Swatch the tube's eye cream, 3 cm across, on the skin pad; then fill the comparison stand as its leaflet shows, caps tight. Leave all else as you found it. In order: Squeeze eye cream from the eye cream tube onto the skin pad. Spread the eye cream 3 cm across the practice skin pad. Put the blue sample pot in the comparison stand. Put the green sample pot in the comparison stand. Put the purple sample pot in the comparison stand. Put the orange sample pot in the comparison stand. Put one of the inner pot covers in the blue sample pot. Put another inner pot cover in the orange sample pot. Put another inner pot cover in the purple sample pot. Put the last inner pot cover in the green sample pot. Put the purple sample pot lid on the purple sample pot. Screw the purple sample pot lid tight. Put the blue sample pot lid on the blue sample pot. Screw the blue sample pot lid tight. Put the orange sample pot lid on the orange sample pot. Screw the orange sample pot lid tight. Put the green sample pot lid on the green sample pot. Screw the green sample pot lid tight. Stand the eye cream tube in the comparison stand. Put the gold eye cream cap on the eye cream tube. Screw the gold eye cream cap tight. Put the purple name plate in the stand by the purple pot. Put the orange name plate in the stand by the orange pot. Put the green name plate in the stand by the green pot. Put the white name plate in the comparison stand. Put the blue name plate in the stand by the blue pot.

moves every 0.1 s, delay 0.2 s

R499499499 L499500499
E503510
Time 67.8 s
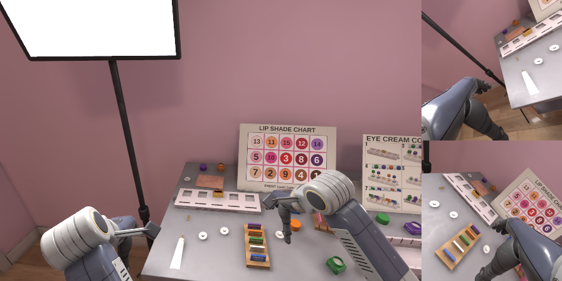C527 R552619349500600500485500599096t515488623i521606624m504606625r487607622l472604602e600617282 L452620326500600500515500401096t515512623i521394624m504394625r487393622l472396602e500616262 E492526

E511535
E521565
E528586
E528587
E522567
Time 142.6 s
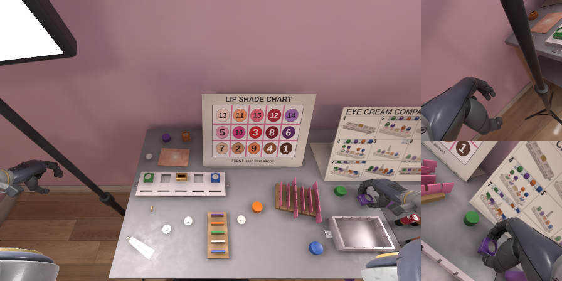C553 R648677314500600500488500599031t515524624i524570625m507570625r490541558l479540553e600621236 L364660321500600500480500402045t515483624i524423626m506423625r490459566l479461559e394607229 E500553

R499469500
R496459502r499501499l500501499e507493495
R488457506e506494495
R477461513500501501500
R466470519
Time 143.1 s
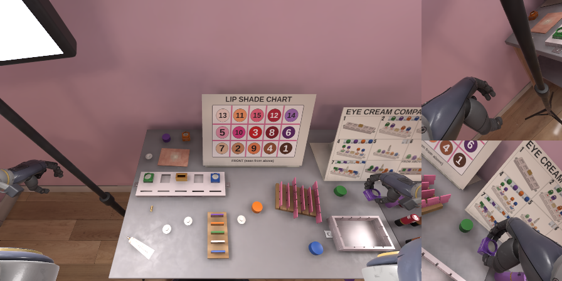C553 R647662315501600500488500599031t515524624i524570625m507570625r490542557l478542551e602619234 L364660321500600500480500402045t515483624i524423626m506423625r490459566l479461559e394607229 E500553

R459481524
R455491525500501500500
R454496526
R454499525e491506509
R453500524e492505509
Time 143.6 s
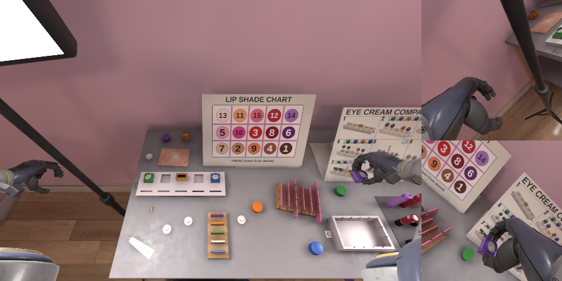C553 R626650327500600500490500600031t515524624i524570625m507570625r490542556l478542551e597623238 L364660321500600500480500402045t515483624i524423626m506423625r490459566l479461559e394607229 E500553

R452500522501501500500e491506511
R451499519
R450499516500501501500
R450499513
R449500510500501500500
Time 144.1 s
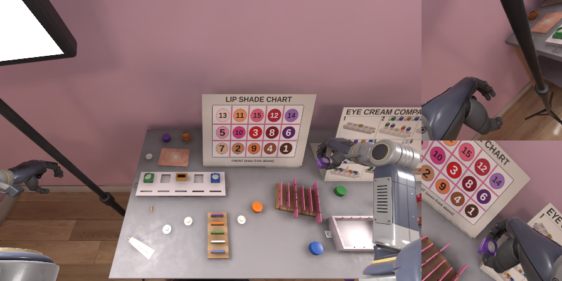C553 R599650340500600500491500600031t515524624i524570625m507570625r490542556l478542551e592626243 L364660321500600500480500402045t515483624i524423626m506423625r490459566l479461559e394607229 E500553

R448500508e489504510
R447500506501501500500e491503510
R448499505
R448499505500501500500
R448500505
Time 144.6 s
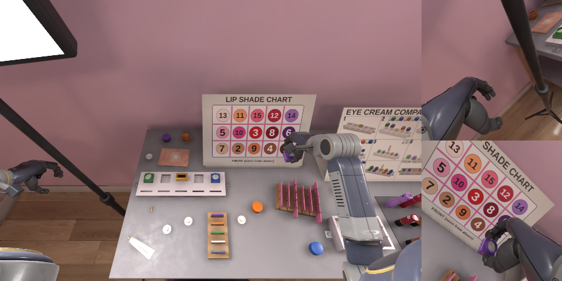C553 R570650345500600500493500600031t515524624i524570625m507570625r490542556l478542551e586629249 L364660321500600500480500402045t515483624i524423626m506423625r490459566l479461559e394607229 E500553

R448500505500501500500
R448500505e496495526
R448499504501501501500e495493530
R448499505501501501500
R448500504500501501500
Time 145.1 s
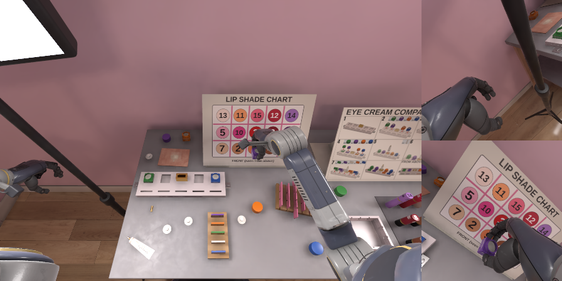C553 R541650348501600500495500600031t515524624i524570625m507570625r490542556l478542551e583627263 L364660321500600500480500402045t515483624i524423626m506423625r490459566l479461559e394607229 E500553

R448499502500501500500
R448499499500501500500
R448499496e477488530
R449499493501501501500e474488528
R449499490e470489524
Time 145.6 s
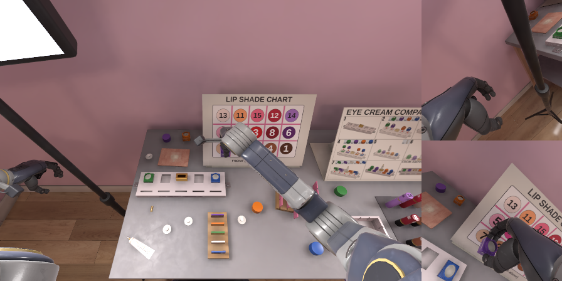C553 R511650349500600499497501600031t515524624i524570625m507570625r490542556l478542551e572622280 L364660321500600500480500402045t515483624i524423626m506423625r490459566l479461559e394606229 E500553

R449499487500501500500
R450499484
R451500482
R451502481500501501500
R454508481e463489506
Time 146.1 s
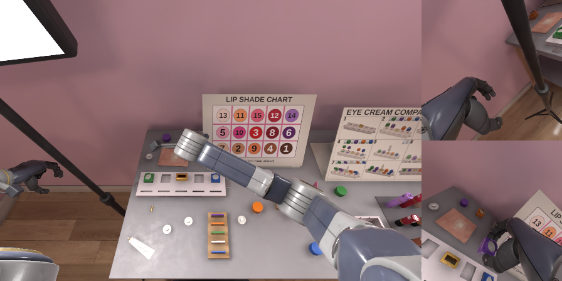C553 R483650343501600500499500600031t515524624i524570625m507570625r490542556l478542551e554616290 L364660321500600500480500402045t515483624i524423626m506423625r490459566l479461559e394607229 E500553

R457517482e465490502
R467526487
R482532492
R494530496
R500523498
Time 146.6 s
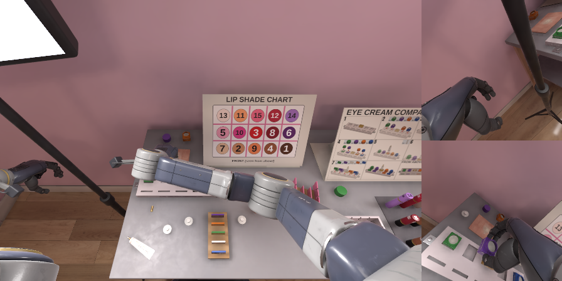C553 R460660335500600500500500600031t515524624i524570625m507570625r490542556l478542551e537613290 L364660321500600500480500402045t515483624i524423626m506423625r490459566l479461559e395607229 E500553

R502514499
R501505499501501500500
hold
hold
hold
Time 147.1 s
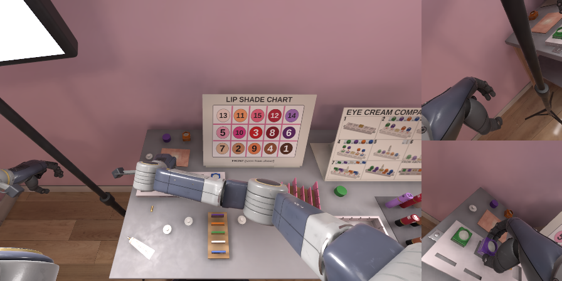C553 R459669334500600500501500600031t515524624i524570625m507570625r490542556l478542551e536614288 L364660321500600500480500402045t515483624i524423626m506423625r490459566l479461559e395607229 E500553

hold
Ri500493499m499492498r500501499
R502499499
hold
R502499499
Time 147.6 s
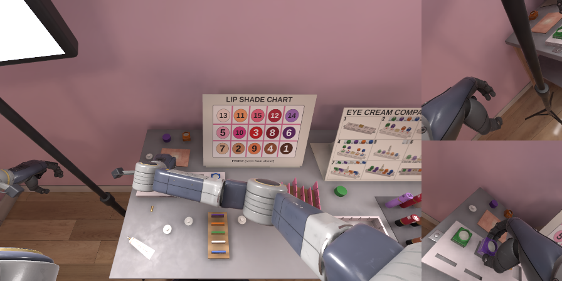C553 R459669334500600500501500600031t515524624i524570625m506570625r490543556l478542551e536614288 L364660321500600500480500402045t515483624i524423626m506423625r490459566l479461559e395607229 E500553

hold
hold
hold
R501501499
R501504499
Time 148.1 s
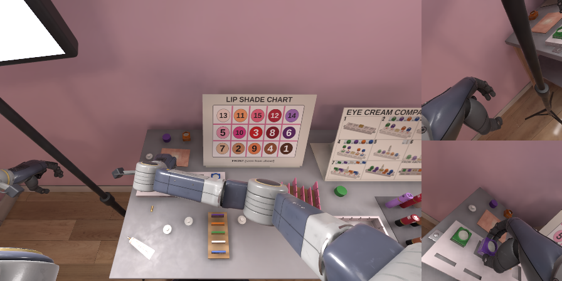C553 R459669334500600500501500600031t515524624i524570625m506570625r490543556l478542551e537614288 L364660321500600500480500402045t515483624i524423626m506423625r490459566l479461559e395607229 E500553

R501505499
R501504499
R501504499
R501505499
R501504499
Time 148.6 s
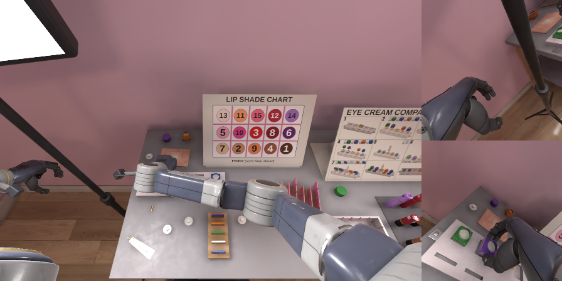C553 R459671334500600500501500600031t515524624i524570625m506570625r490543556l478542551e536615288 L364660321500600500480500402045t515483624i524423626m506423625r490459566l479461559e395607229 E500553

R501504499
R501505499
R501505499
R501504499
R501503499
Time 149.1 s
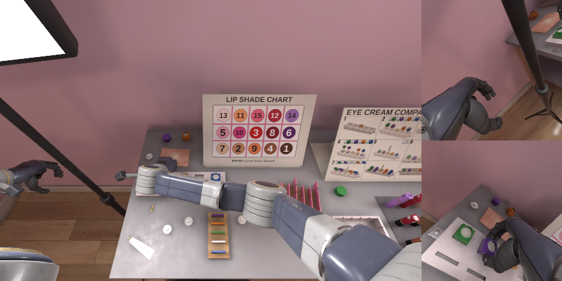C553 R459674334500600500501500600031t515524624i524570625m506570625r490543556l478542551e536615287 L364660321500600500480500402045t515483624i524423626m506423625r490459566l479461559e395607229 E500553

hold
hold
R501500499500499500500t501511498i499494499m500494498 L501494495
Rt500504499i500498499m500498499 L501490489
Rt500499500i500501500m500501500 L501490478
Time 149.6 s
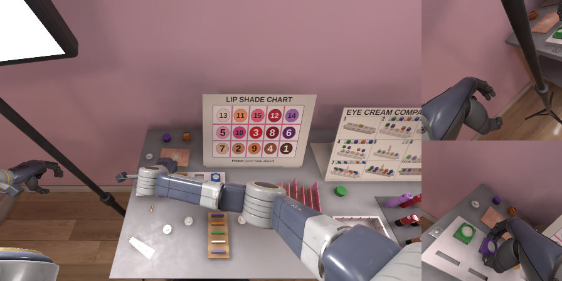C553 R459675334500600500501500600031t515524624i524570625m506570625r490543556l478542551e536615287 L364660321500600500480500402045t515483624i524423626m506423625r490459566l479461559e395606228 E500553

R502499499500501500500t500498500i500502500m500502500 L501493470
R502497499t500497500i500503500m500503500 L501496466
R501494499t500496500i500504500m500504500 L501498468
R501490500t500495500i500505500m500504500r500498504l501498503 L501499475
R501488500r500499504l500499503 L501499483
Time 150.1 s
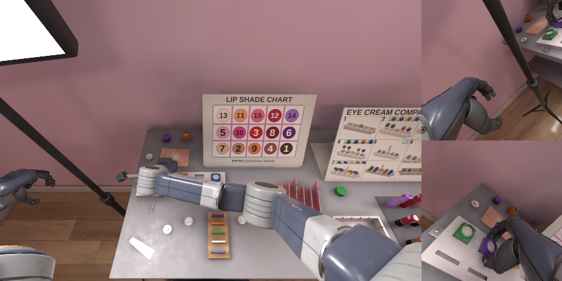C553 R460675334500600500501500600037t515521624i524573625m506573625r490543556l478542551e536615287 L364656307500600501480500402045t515483624i524423626m506423625r490459566l479461559e400608217 E500553

R501483500r500498507l501498505e502495506 L501499491
R502477501i499500500l500499503
R504468502r500500504l500500502
R505461504r500500502l500500502
R508457506r500500502
